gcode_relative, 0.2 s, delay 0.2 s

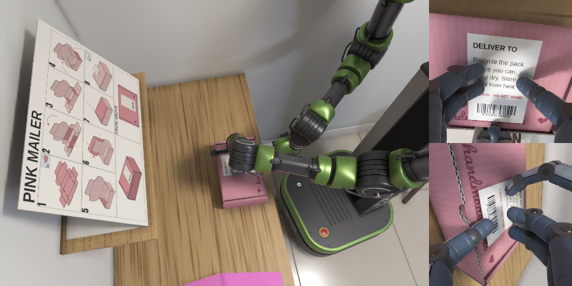R 449 -119 919, 81 -19 -56, 54 -14 83, 14, tips 0 -16 145, 12 16 147, -12 15 147. L 518 -137 907, 4 -1 -100, -23 -97 0, 34, tips 0 26 146, 12 -25 147, -12 -25 147. Base. Camera 688 254 1966, -11 -42 -90, -93 36 -5

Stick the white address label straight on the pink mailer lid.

T1 G91 G1 X-3.5 Y0.2 Z0.5 A0.0 B0.0 C0.0 S15.2
T2 G91 G1 X0.0 Y0.0 Z0.0 A0.0 B0.0 C0.0 S35.3
T2 M100 (middle) 0.0 -1.6 -0.8
